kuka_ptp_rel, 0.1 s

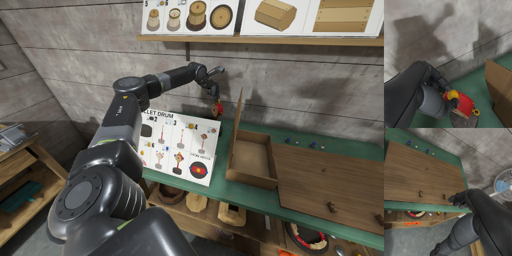R joints 84 54 -61 128 65 -98 66, 420 -195 277, 0 0 -100, 100 0 0, 96, tips 15 -12 123, 21 106 124, 4 106 125, -13 107 122, -28 104 102. L joints 103 61 -102 62 95 -48 33, 628 491 242, 17 -31 -93, -90 -43 -3, 8, tips 18 -30 124, 16 -60 125, 7 -45 63, -10 -43 56, -22 -42 51. Torso joints 319. Base. Head 48 38. Camera 61 65 602, 51 58 -63, 74 -67 -2

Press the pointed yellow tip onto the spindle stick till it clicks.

L: GRIP(0.0)
